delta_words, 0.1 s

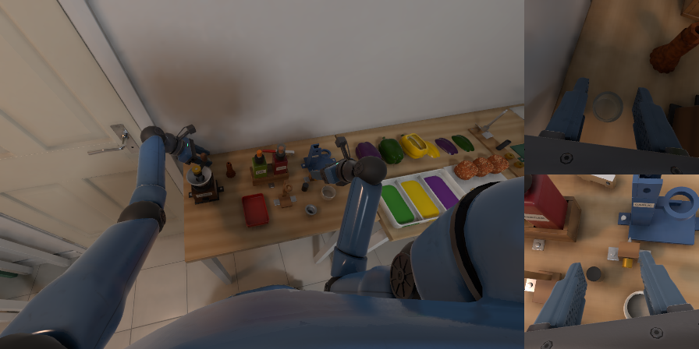R 210 628 434, -29 79 54, 88 0 47, 56. L -228 701 548, 61 77 20, 32 0 -95, 47. Base. Camera 754, 0 83 56, 100 0 0

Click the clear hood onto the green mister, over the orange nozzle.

R right 0 L left 1 down 18 away 1 tipaway 0 B500500500
